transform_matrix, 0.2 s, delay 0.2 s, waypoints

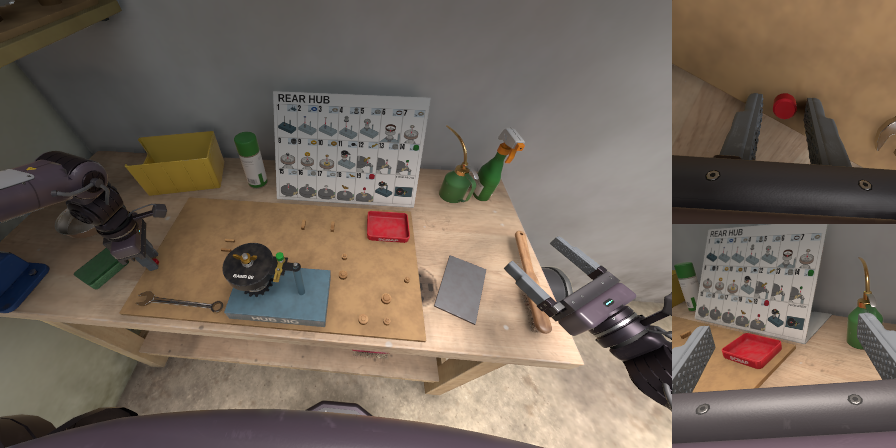R 414 -333 215, 86 51 0, 51 -86 0, 110. L 459 505 30, 0 0 -100, -89 -46 0, 32. Base. Camera 130 6 623, 63 5 -78, 8 -100 0
right matrix: -0.001 0.509 0.861 0.414 -0.002 -0.861 0.509 -0.333 1.000 -0.001 0.002 0.215; gripper: 0.110
left matrix: 0.458 -0.889 -0.001 0.459 -0.889 -0.458 0.002 0.505 -0.002 0.000 -1.000 0.030; gripper: 0.032
base: 0.000 0.000 0.000

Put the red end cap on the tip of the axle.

right matrix: -0.001 0.509 0.861 0.414 -0.003 -0.861 0.509 -0.333 1.000 -0.002 0.003 0.214
left matrix: 0.456 -0.890 -0.003 0.459 -0.890 -0.456 -0.004 0.505 0.002 0.004 -1.000 0.029; gripper: 0.014
